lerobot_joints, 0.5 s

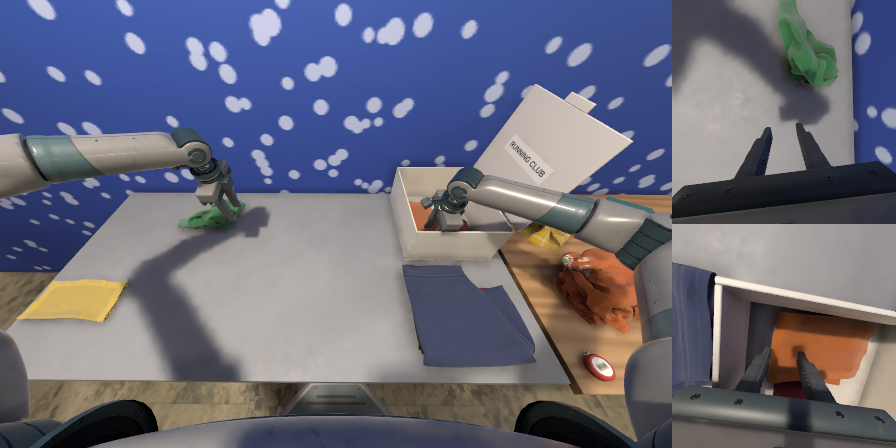R joints 70 52 -86 99 68 -74 139, 638 -336 65, 17 0 -99, 99 0 17, 48. L joints 97 51 -110 100 84 -68 -40, 652 336 162, 17 0 -98, 98 -1 17, 44. Torso joints 749. Base. Head 0 49. Camera 134 0 691, 66 0 -75, 0 -100 0
{"right_j1.pos": 69.8, "right_j2.pos": 52.0, "right_j3.pos": -85.7, "right_j4.pos": 98.5, "right_j5.pos": 68.3, "right_j6.pos": -73.8, "right_j7.pos": 138.8, "right_grip.pos": 38, "left_j1.pos": 96.9, "left_j2.pos": 51.4, "left_j3.pos": -110.3, "left_j4.pos": 100.2, "left_j5.pos": 83.6, "left_j6.pos": -67.8, "left_j7.pos": -40.2, "left_grip.pos": 34, "t1.pos": 748.6, "forward.pos": 0.0, "left.pos": 0.0, "turn_left.pos": 0.0, "pan.pos": 0.1, "tilt.pos": 48.7}

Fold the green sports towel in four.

{"right_j1.pos": 71.1, "right_j2.pos": 52.5, "right_j3.pos": -85.1, "right_j4.pos": 99.7, "right_j5.pos": 71.4, "right_j6.pos": -77.1, "right_j7.pos": 138.5, "right_grip.pos": 38, "left_j1.pos": 96.9, "left_j2.pos": 51.4, "left_j3.pos": -110.3, "left_j4.pos": 100.2, "left_j5.pos": 83.6, "left_j6.pos": -67.8, "left_j7.pos": -40.2, "left_grip.pos": 34, "t1.pos": 748.6, "forward.pos": 0.0, "left.pos": 0.0, "turn_left.pos": 0.0, "pan.pos": 0.1, "tilt.pos": 48.6}
